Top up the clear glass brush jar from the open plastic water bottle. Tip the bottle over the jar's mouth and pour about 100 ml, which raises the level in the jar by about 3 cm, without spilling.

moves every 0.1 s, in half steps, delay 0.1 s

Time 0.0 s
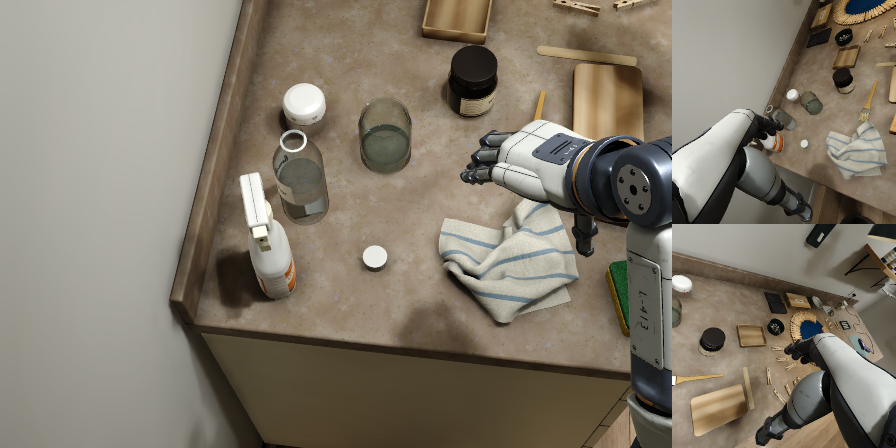C563 R582685436501600500439501579096t515488623i521606624m504606625r487607622l472604602e657654445 L538682349500600500559500420096t515512623i521394624m504394625r487393622l472396602e561683286

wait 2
L495502497502496499500
L486506496501488498500
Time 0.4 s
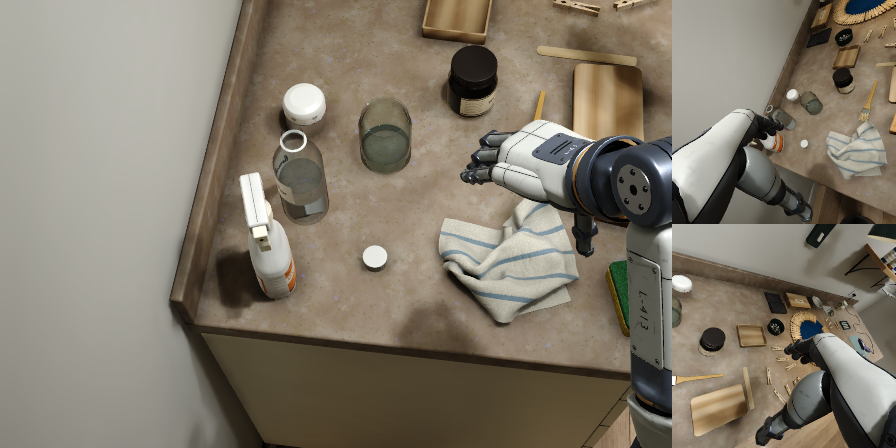C563 R582685436501600500439501579096t515488623i521606624m504606625r487607622l472604602e657654445 L538682349500600500560500420096t515512623i521394624m504394625r487393622l472396602e561683286

L479510494503480497500
L472516489505472494500
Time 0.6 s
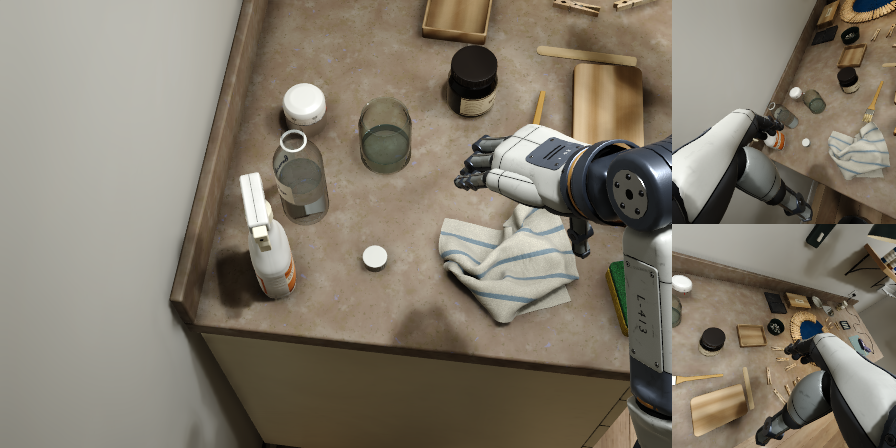C563 R582685436501600500439501579096t515488623i521606624m504606625r487607622l472604602e657654445 L536683348501600501564500423096t515512623i521394624m504394625r487393622l472396602e562683285

L464522485507466494500e507516496
L455526482508460493500e507524496
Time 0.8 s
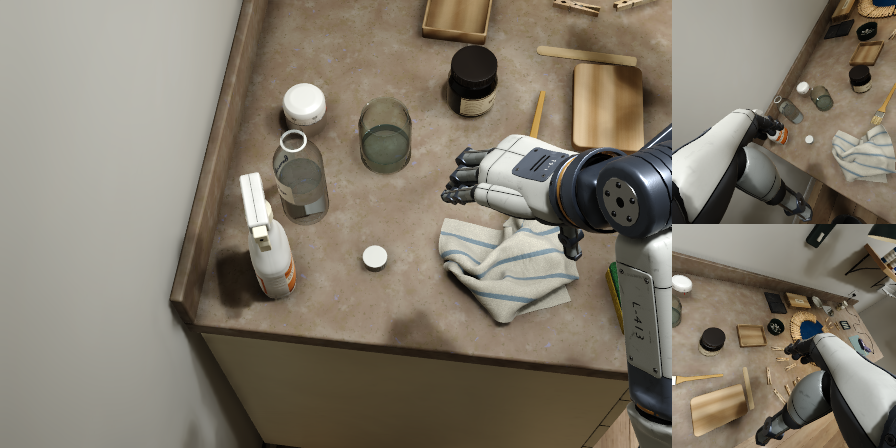C563 R582685436501600500439501579096t515488623i521606624m504606625r487607622l472604602e657654445 L534684348502600502570500428096t515512623i521394624m504394625r487393622l472396602e562684285

L450530479510454493500e506528498
L447538476510448493500e508528498
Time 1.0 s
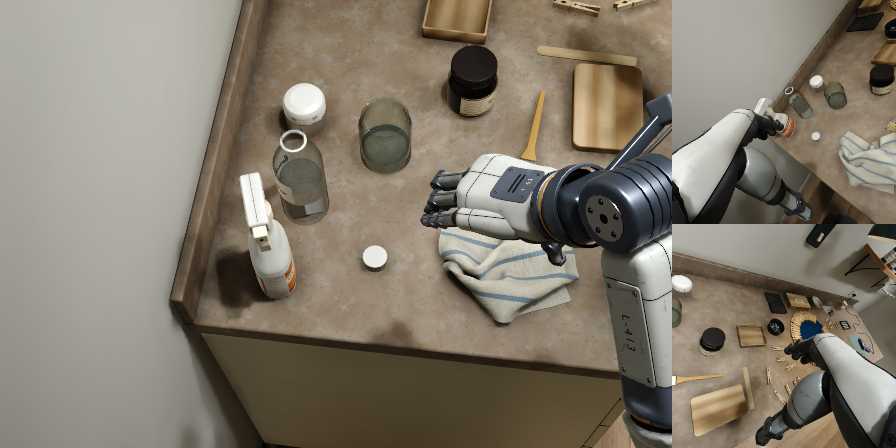C563 R582685436501600500439501579096t515488623i521606624m504606625r487607622l472604602e657654445 L528688345505600507582500443096t515512623i521394624m504394625r487393622l472396602e563686284

L442544473512442492500e510530497
L439552470512440492500e512532497
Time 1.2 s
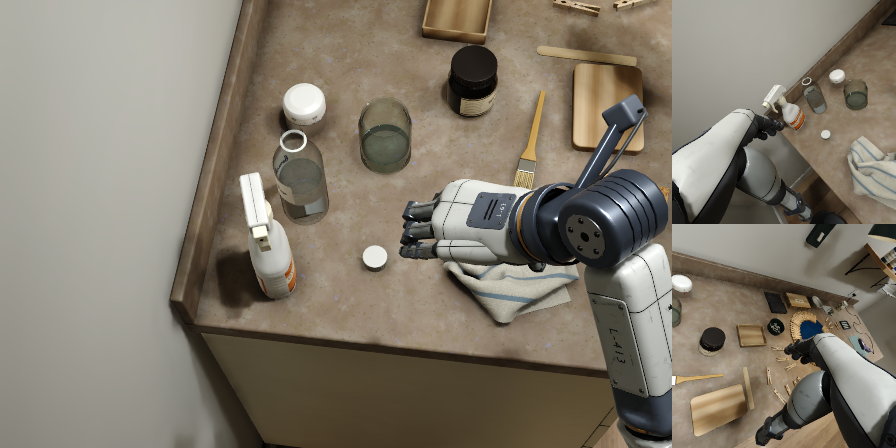C563 R582685436501600500439501579096t515488623i521606624m504606625r487607622l472604602e657654445 L522692343506599513592499461096t515512623i521394624m504394625r487393622l472396602e564690284

L440560465513438494500e514538498
L442566467513436496500e513544502
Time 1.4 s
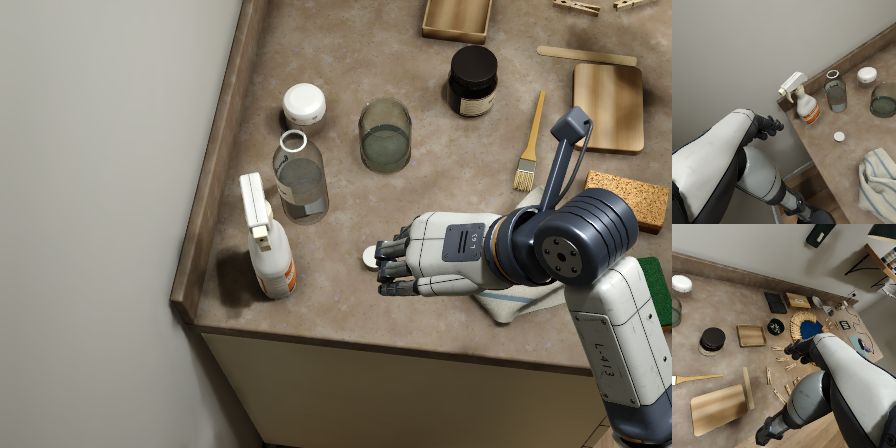C563 R582685436501600500439501579096t515488623i521606624m504606625r487607622l472604602e657654445 L515698340506598519598498482096t515512623i521394624m504394625r487393622l472396602e565693284

L443572469514434498500e511548509
L447576474512436499500e510550512
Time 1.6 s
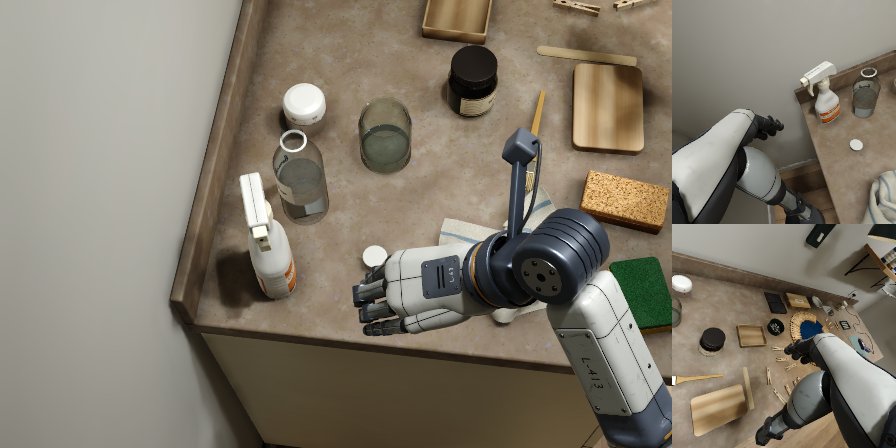C563 R582685436501600500439501579096t515488623i521606624m504606625r487607622l472604602e657654445 L511703338503597524600497500096t515512623i521394624m504394625r487393622l472396602e566698284

L452580479513440500500e509548516
L456580486512442505500e508550521
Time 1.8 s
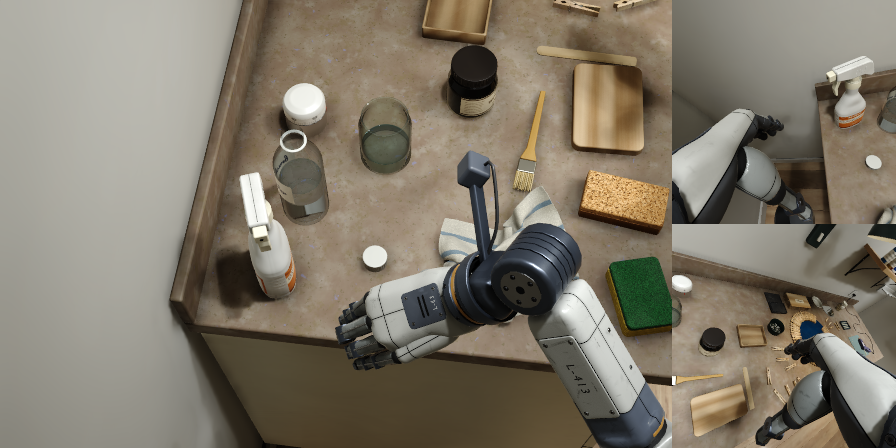C563 R582685436501600500439501579096t515488623i521606624m504606625r487607622l472604602e657654445 L503713335496595530596495529096t515512623i521394624m504394625r487393622l472396602e567703285

L462580497511444509500e508552527
L469576509510450512500e507550531
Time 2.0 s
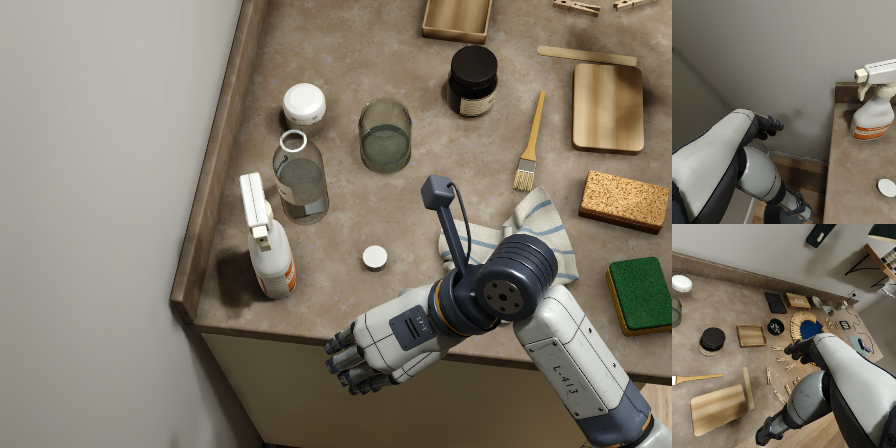C563 R582685436501600500439501579096t515488623i521606624m504606625r487607622l472604602e657654445 L498722334488594533587494549096t515512623i521394624m504394625r487393622l472396602e568708288

L473570520511456516500e506548536
L478562531511460518500e503546541
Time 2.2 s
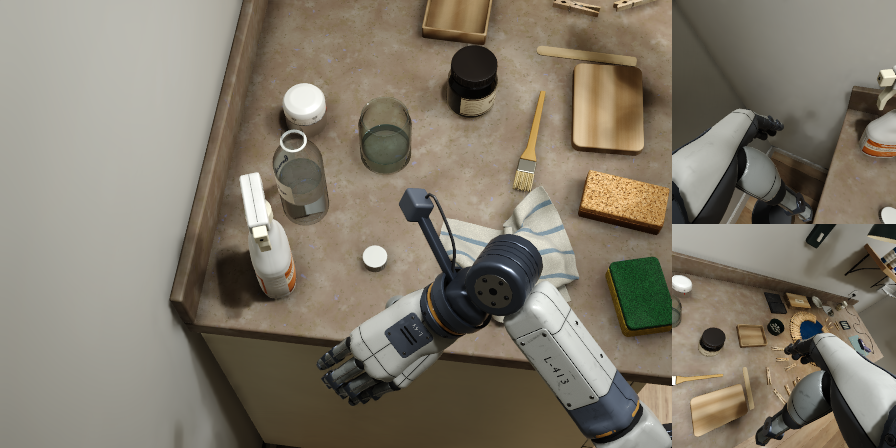C563 R582685436501600500439501579096t515488623i521606624m504606625r487607622l472604602e657654445 L495730335478592534578496563096t515512623i521394624m504394625r487393622l472396602e569713291

L484554544512466521500e502544543
L487542556511472524500e503540545
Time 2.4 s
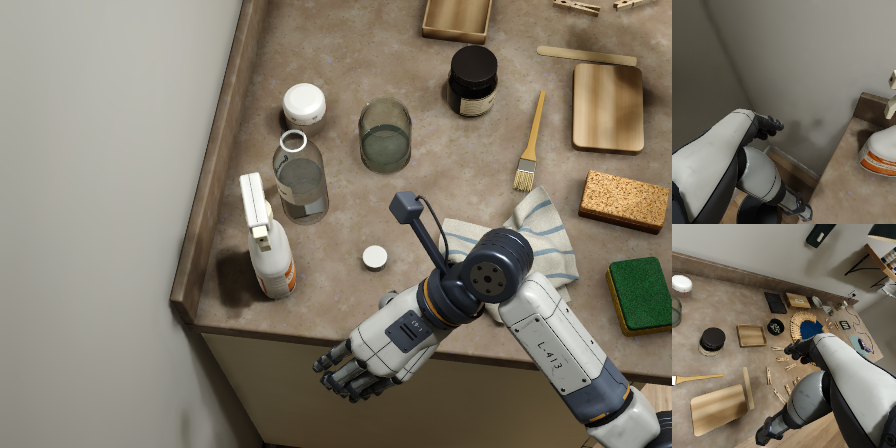C563 R582685436501600500439501579096t515488623i521606624m504606625r487607622l472604602e657654445 L492735338470589534570497571096t515512623i521394624m504394625r487393622l472396602e569719295

L492530565512478526500e501536548
L496518572514484527500e501532548
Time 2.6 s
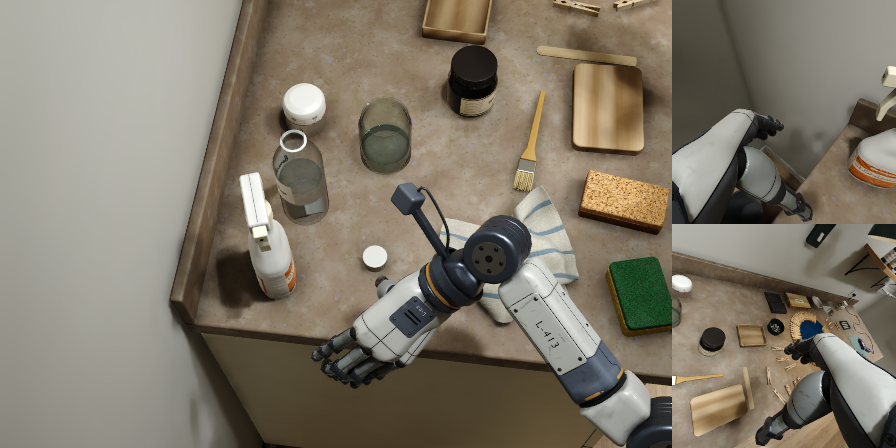C563 R582685436501600500439501579096t515488623i521606624m504606625r487607622l472604602e657654445 L490740346456583534561499579096t515512623i521394624m504394625r487393622l472396602e569723300

L501510577517488528500e501528546
L504500580517492528500e501522546
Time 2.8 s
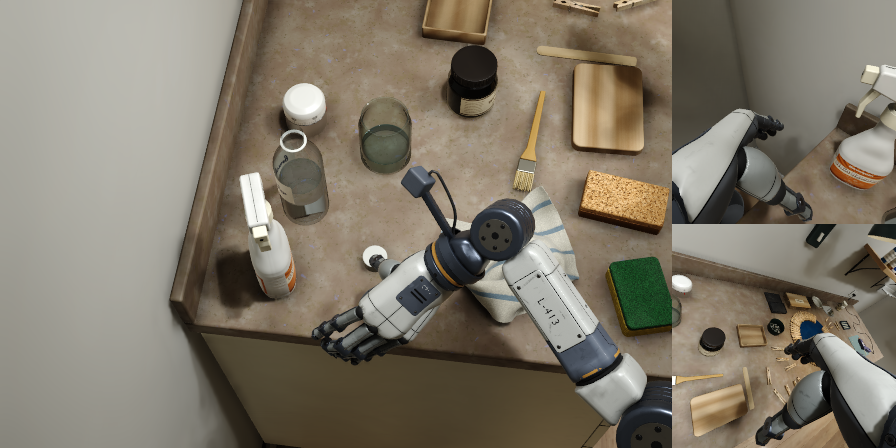C563 R582685436501600500439501579096t515488623i521606624m504606625r487607622l472604602e657654445 L490741354446576536556501583096t515512623i521394624m504394625r487393622l472396602e569726305

L509492581517496528500e500518544
L512486578516500527500e499516540
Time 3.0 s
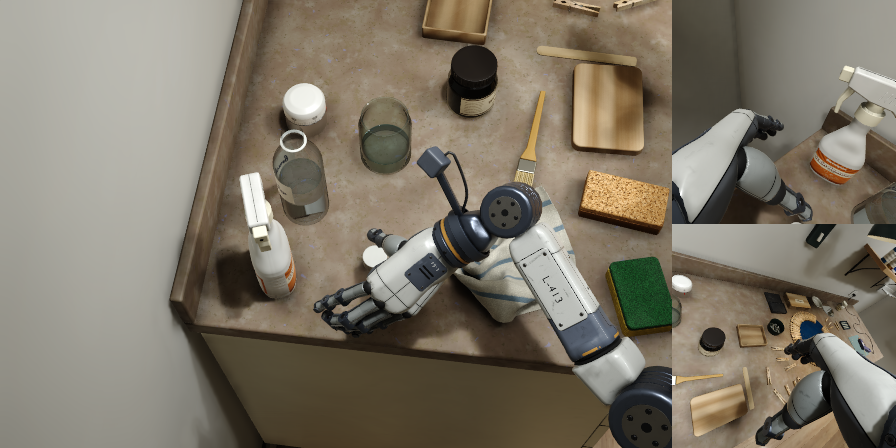C563 R582685436501600500439501579096t515488623i521606624m504606625r487607622l472604602e657654445 L490741363437568539554501584096t515512623i521394624m504394625r487393622l472396602e569729310

L512484571515502523500e500512535
L512482563514502521500e499510532
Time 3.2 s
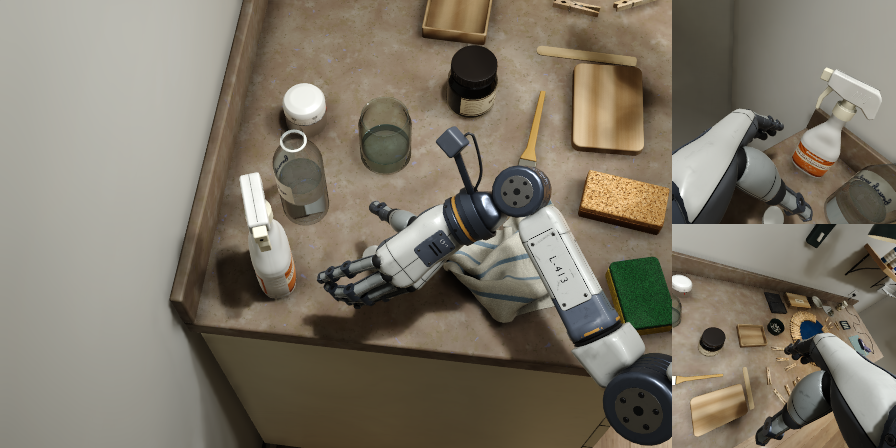C563 R582685436501600500439501579096t515488623i521606624m504606625r487607622l472604602e657654445 L491739372431559543554501584096t515512623i521394624m504394625r487393622l472396602e569731315

L513482552513502517500e499506525
L512484542510504514500e502506520
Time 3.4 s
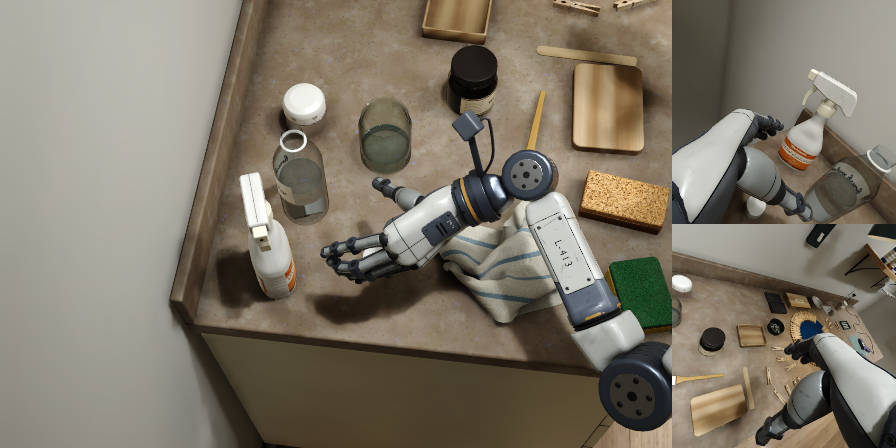C563 R582685436501600500439501579096t515488623i521606624m504606625r487607622l472604602e657654445 L492736378427551546554501584096t515512623i521394624m504394625r487393622l472396602e569732319

L509486533507504510500e502502514
L508492521504502507500e500502508
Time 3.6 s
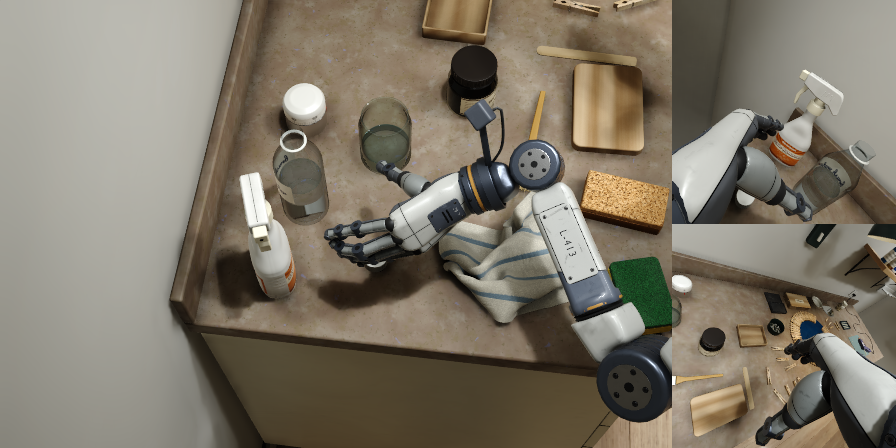C563 R582685436501600500439501579096t515488623i521606624m504606625r487607622l472604602e657654445 L494734383426546548555500584096t515512623i521394624m504394625r487393622l472396602e569732321

L503496510
hold
